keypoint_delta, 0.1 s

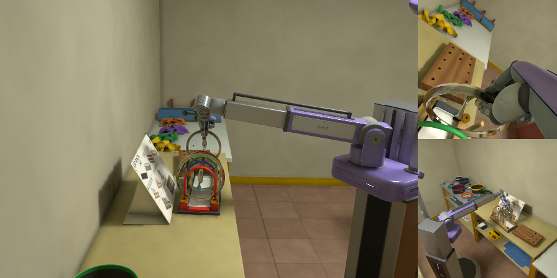R -12 544 1841, 3 99 16, 15 -16 98, 0, tips 15 44 121, 23 57 122, 6 59 122, -8 29 64, -18 31 57. Base. Camera 1659, 1 29 96, 100 -2 0

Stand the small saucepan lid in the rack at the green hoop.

R501533509498501488499503489t504519491i499492498m500493497r500500499l501500501 B500500500
